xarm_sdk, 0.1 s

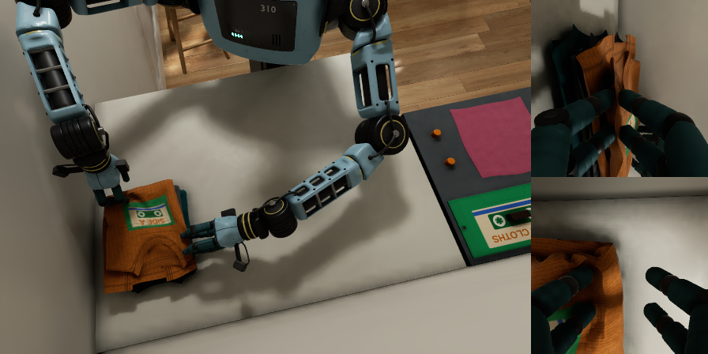R 567 -239 73, 17 -11 -98, -87 -47 -10, 44, tips 19 -30 131, 19 30 131, -19 31 131, -19 -30 131. L 640 -14 75, 46 -85 -26, 13 -22 97, 0, tips 19 5 132, 19 -11 133, -19 -10 132, -19 6 133. Base. Camera 675 207 754, -33 -13 -93, -28 96 -4
right.set_servo_cartesian([566.9, -238.6, 73.4, -174.1, -10.1, -62.6])
right.set_gripper_position(337)
right.move_thumb(18.7, -30.3, 131.0)
right.move_index(18.6, 30.2, 131.0)
right.move_middle(-18.6, 30.6, 131.3)
right.move_ring(-18.6, -30.5, 130.8)
left.set_servo_cartesian([640.4, -13.7, 75.5, 105.0, 0.3, 28.7])
left.set_gripper_position(0)
left.move_thumb(18.8, 5.3, 132.2)
left.move_index(18.6, -10.7, 132.6)
left.move_middle(-18.6, -10.3, 132.3)
left.move_ring(-18.6, 6.3, 132.8)
base.move(0.0, 0.0, 0.0)

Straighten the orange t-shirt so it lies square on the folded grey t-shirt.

right.set_servo_cartesian([566.6, -238.4, 73.5, -174.5, -10.1, -62.5])
right.set_gripper_position(262)
right.move_thumb(18.7, -25.3, 130.0)
right.move_index(18.6, 22.2, 130.0)
right.move_middle(-18.6, 22.6, 130.3)
right.move_ring(-18.6, -23.5, 129.8)
left.set_servo_cartesian([642.1, -13.1, 75.6, 105.0, 0.2, 28.7])
left.move_thumb(18.7, -27.3, 108.4)
left.move_index(18.6, 34.7, 94.8)
left.move_middle(-18.6, 33.1, 95.8)
left.move_ring(-18.6, -37.1, 93.2)
